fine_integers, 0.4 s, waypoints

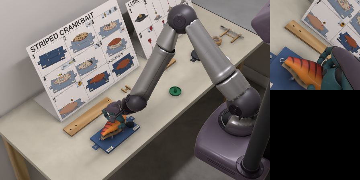R 514 153 56, -2 0 -100, 99 -12 -2, 33, tips 15 14 111, 15 79 110, 6 45 63, -10 43 56, -22 42 51. Base. Camera -216 1012 1408, 41 -57 -71, -80 -59 1
51409,15325,5571,-23425,-20769,166,3256,1495,1410,11050,1542,7880,11000,649,4452,6287,-1012,4298,5596,-2183,4156,5138,0,0,0

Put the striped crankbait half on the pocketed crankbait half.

51378,15486,5365,-23411,-20775,155,1759,1585,3012,10805,1736,6337,10520,649,4454,6278,-1025,4328,5572,-2119,4071,5216,18,-7,1
